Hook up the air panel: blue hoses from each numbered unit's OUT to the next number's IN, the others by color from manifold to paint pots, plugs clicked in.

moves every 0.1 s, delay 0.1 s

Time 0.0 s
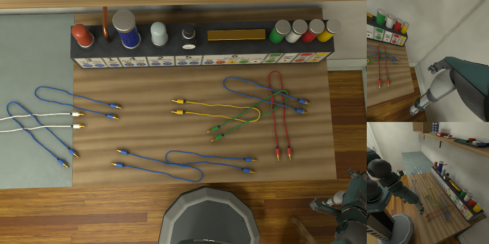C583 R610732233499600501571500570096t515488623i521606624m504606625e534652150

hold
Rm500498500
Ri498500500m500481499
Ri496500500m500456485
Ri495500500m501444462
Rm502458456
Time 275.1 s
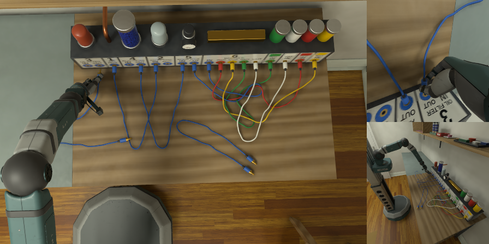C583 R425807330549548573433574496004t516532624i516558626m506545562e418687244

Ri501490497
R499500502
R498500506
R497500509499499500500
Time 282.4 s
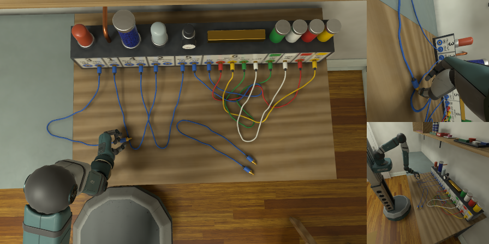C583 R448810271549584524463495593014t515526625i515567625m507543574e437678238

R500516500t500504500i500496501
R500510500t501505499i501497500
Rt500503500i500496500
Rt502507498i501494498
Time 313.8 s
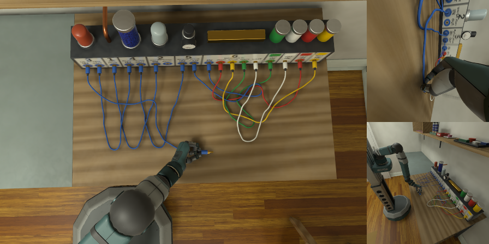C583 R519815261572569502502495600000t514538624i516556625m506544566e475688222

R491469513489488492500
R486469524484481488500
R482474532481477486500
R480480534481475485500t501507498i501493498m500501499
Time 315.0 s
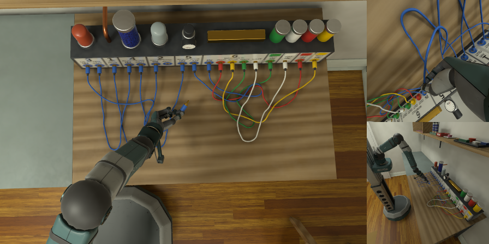C583 R499795299582533547446571545000t515539624i517555625m507545563e453676231

R480511539486473484500
R481513539487474485500
R486517537491480488500
R491519534495486492500
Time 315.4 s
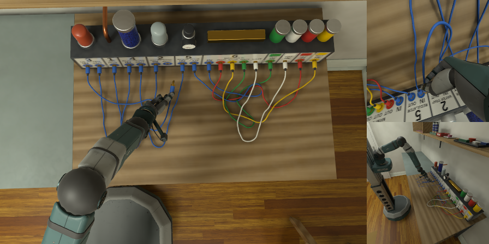C583 R491800316567528569453588510000t515539624i516555625m507545563e450684237

R495519528497492496500
R497515521
R499509511500499500500
Rt501509497i501491497
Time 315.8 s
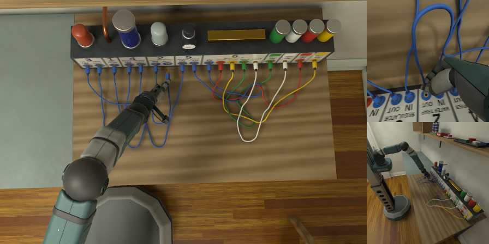C583 R489807326561527575457590502000t515539624i516555625m507545563e449694241

Rt501507498i501493498
Rt501505498i501495498
Rt501506498m500500501
Ri501494498
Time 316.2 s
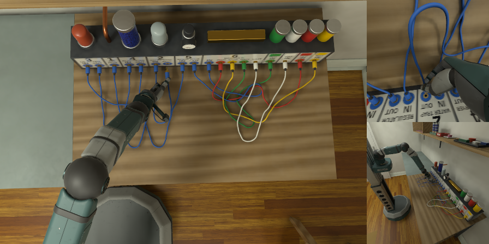C583 R489807327561527575457590502000t514538624i516556625m507545563e449694241

R501499501
R502499505
R503499508
R502500509
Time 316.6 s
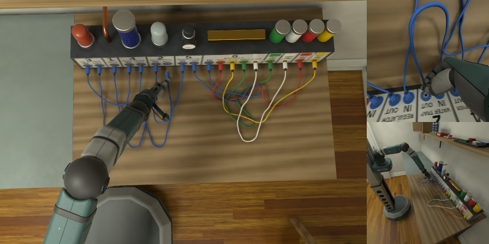C583 R489807328561527575457590502000t514538624i516556625m507545564e449695241

R500500508t501508498i501493498
R499500506t501509497i501491497
R499499505t502511497i502490497
R500499505t502512496i502489496m500500499
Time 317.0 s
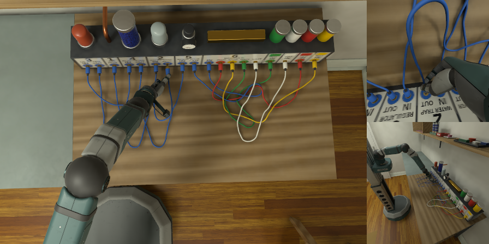C583 R489807330560527575457590502000t514538624i516556625m506545564e449696242

R500499506t502514495i502487495
R500500507
R500499508i502487495
R501498509501500500500
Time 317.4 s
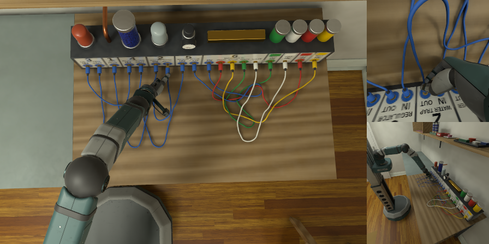C583 R489807331560528575457590501000t515538624i516555625m506545563e448697242

R501498509
hold
hold
R502498507
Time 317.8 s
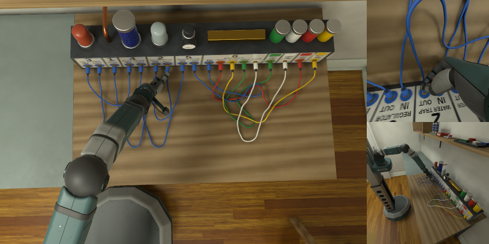C583 R488807332560528575457590501000t516538624i517555625m506545563e448697242

R502497510501501501500
R501496514
R501495517
R501494519
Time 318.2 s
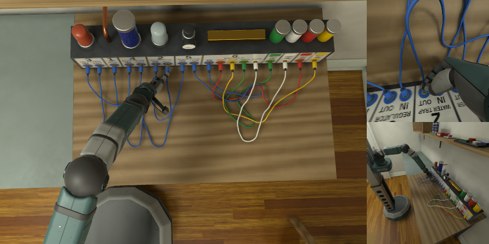C583 R488807333560529575455590501000t517538624i517555625m506545563e448698242

R502493521
R502493522502500500500
R502494522
hold
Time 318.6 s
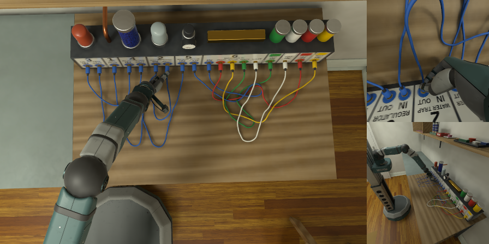C583 R487807334559530575455589500000t519538624i518553624m506545563e447699242

R503494519
R503494519503501500500
hold
hold
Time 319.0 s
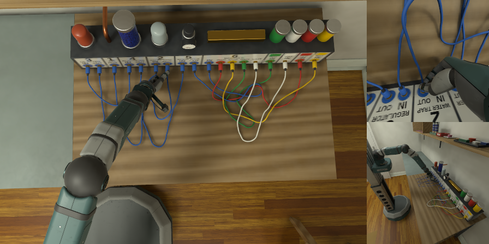C583 R487807334559531574454589500000t519537624i518553624m506545562e447699243

R500497508
R498499499t497509497i500495498m500500502
R498501493t497497499i499505500m500499507
R499499489t498491501i498510501m500500508
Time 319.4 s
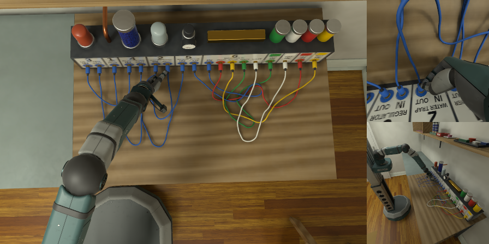C583 R486806333559528575456590502000t516541623i517553624m506544564e447696242

R491495485t498485501i498515501m500500511
R482490480501501502500t499491501i498509501m500501508
R477478471503507507500t500488501i499512501m500500506
R477468461505514513500t500495500i500505500m500500503
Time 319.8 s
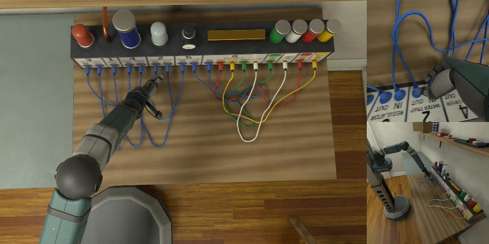C583 R480802325561529574452587505013t515527624i515566625m506544575e444687240

R482461455507520517500t500490500i500509500m500499500
R485459454509524520500t500497500i500503500m500500499
R486458454509526521500t500491500i500509500
R487458454509526522500t500495500i500505500m500500499
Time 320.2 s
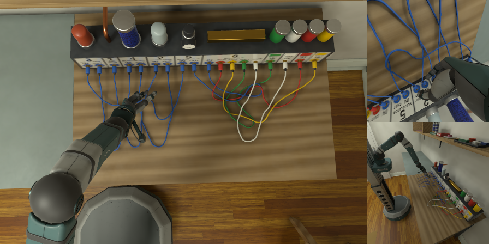C583 R473786306572539557436570533024t515520624i515574625m506544575e440665229

R488458455509526522500t500491500i500509500
R490461457509524521500t500496500i500504500
R492469465507519516500t500494500i500505500
R495478475505514511500i500503500
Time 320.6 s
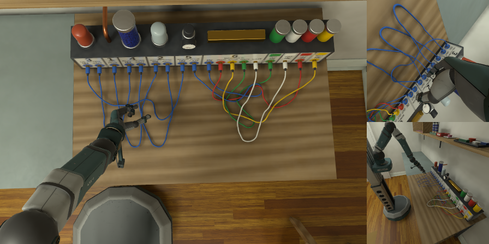C583 R468771288575554538435546561035t515512624i515582625m506543574e436649213

R499489487503508506500
hold
R501500500
R500500501t501500500
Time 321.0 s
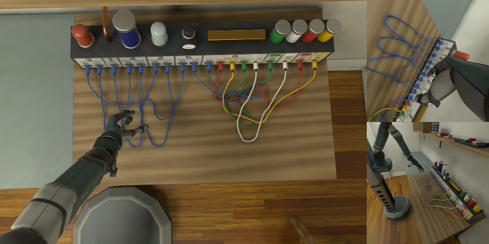C583 R468768285574557535437541566039t514509624i515584625m506543574e435646209

R500500501499499500500t501507500i500494500
R502504506498495496500t500512500i500488500
R505510514496490492500t500512500i500488500
R509521526493485487500t500510500i500488500
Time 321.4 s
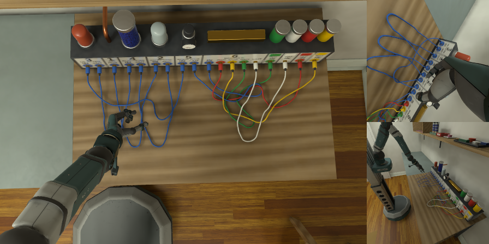C583 R469770288575554538436547561025t515519624i515574626m506543574e435648212

R513530537491481484500t500509500i500495500
R514536542490479483500t500507500i500494500
R515538544490478482500t500503500i500496500
R515538545490477482500
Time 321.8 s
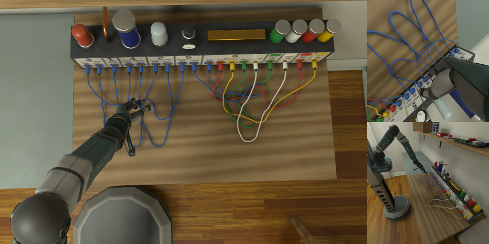C583 R474783305573543553436569534013t515527625i515567626m506543574e440663227

R515538545491478483500t501506498i501492498m500500498
R514537544491478484500t500503499i500496499m500501500
R515536543491479485500t500501500i500501500
R518531536493483488500i499503501m500500501
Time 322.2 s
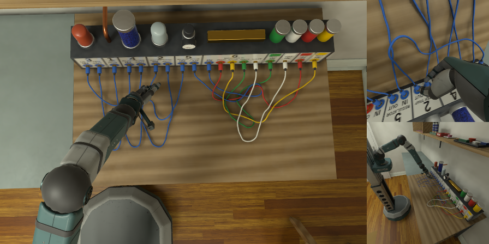C583 R481798324563535569448585505007t515530624i516562625m506544574e444683238

R520526527495489491500
R518517517497495495500
R515511510
R510505505500500499500
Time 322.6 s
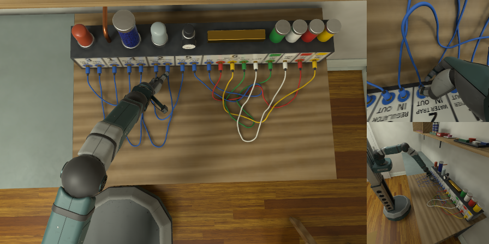C583 R488806332559534574455589495010t515529624i515564625m506544574e448696242

hold
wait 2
R504501500t500505500i501495500
R505501500500500500500
R505501500t500505500i501495500
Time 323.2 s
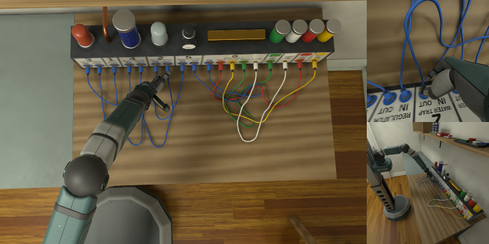C583 R488807332559534574455589494006t515531624i516562626m506543574e448697242

Rt500504500i500495500
R504501501t500504500i500495500
Rt499504500i500495500
R503500502t500504500i501494500
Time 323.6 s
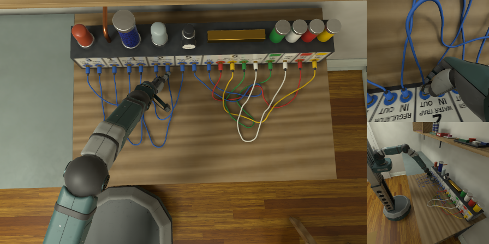C583 R489807332558534574455589494000t515536624i516556626m507543574e448697242

R503499503t500501500i501497500
R503499506t500507498i501492497m500500499
R503498509t500513496i502486495m500500497
R503497510t501517494i503483493
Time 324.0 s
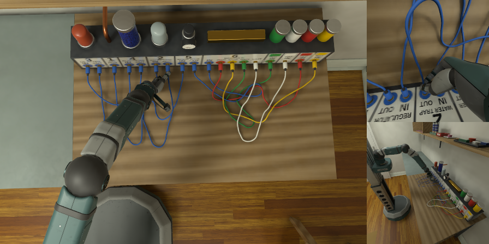C583 R489807333558535573455589494000t516537625i516554626m506543573e448698242

R502496513m500500497
R501495514501500500500m500500497
R502495515m500500497
R502496514m500500497
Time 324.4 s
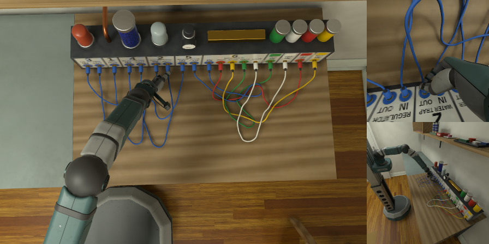C583 R488807334558536573455589493000t519538624i520554626m506544571e448699242

hold
hold
Rm501500497
R502496512t498515495
R502498506502501500500t497509496i499489495m501499499
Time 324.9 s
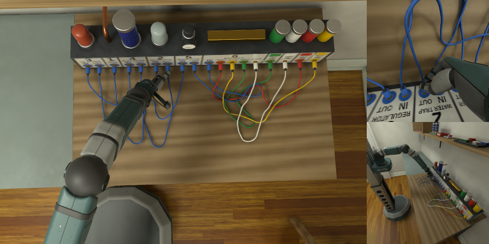C583 R488807334558536573455589492000t519538624i520554626m506545569e448698242

R502500500t496498499i497501498m500498503
R501500499t496490500i496510499m500499504
R502499499t497489500i497512499m500499505
R501498496t499490500i498511500
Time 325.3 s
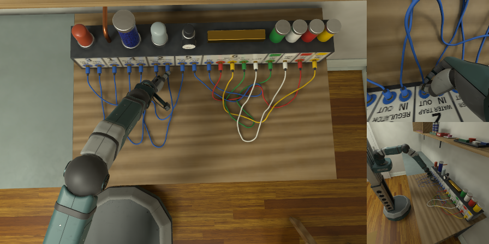C583 R488807333558534574455589494003t516533624i516559625m506544572e448697242

R498497493t500495500m500500503
R491493488501501501500t500497500i499503500m500500502
R484487482501502502500t500495500i500505500
R479476472504507506500m500499500
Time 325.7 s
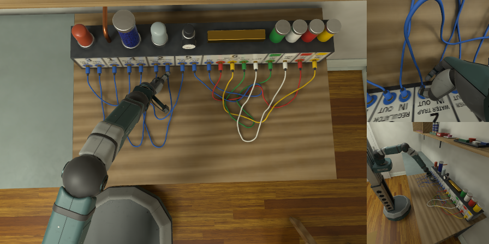C583 R486805329558534574454589495015t515526624i515568625m506544575e447691241

R477468463507514510500t500494500i500506500m500500499
R479463457509521515500t500495500i500505500
R483460455510525518500t500494500i500506500
R485459454512527520500t500494500i500506500
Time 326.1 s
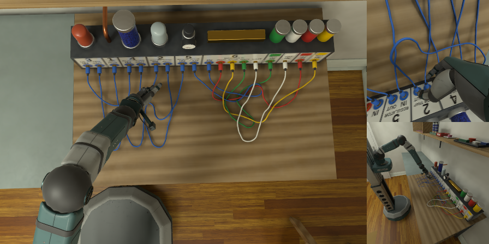C583 R477792313568538563442580515024t515519624i515574625m506544575e442670232

R486458453512527521500t500494500i500506500
R487460455512526520500t500494500i500506500
R489462458511525520500t500495500
R492470466509520516500t500496500i500503500
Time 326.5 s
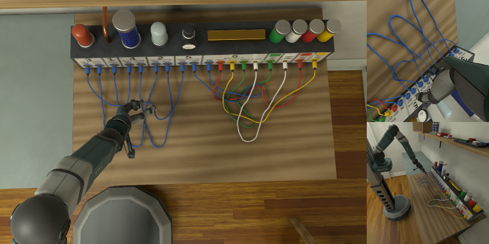C583 R472775294576549543435556551035t515512624i515582625m506544575e437652216

R494479476506514511500
R498489488503508506500
R500496496
hold
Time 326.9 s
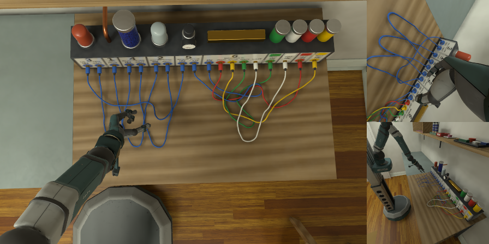C583 R469768285575557534438542566039t515510624i515584625m506544575e435646209

R501500500500500500500
hold
R500500500
hold
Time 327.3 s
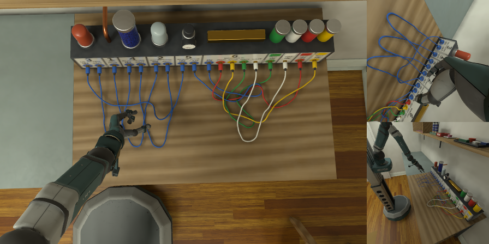C583 R470768285575557534438542566039t515510624i515584625m506544575e435646209

hold
hold
hold
hold
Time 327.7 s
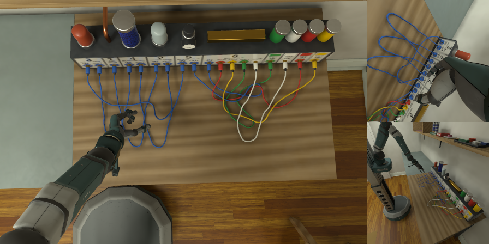C583 R469768285575557534438542566039t515510624i515584625m506544575e435646209

done
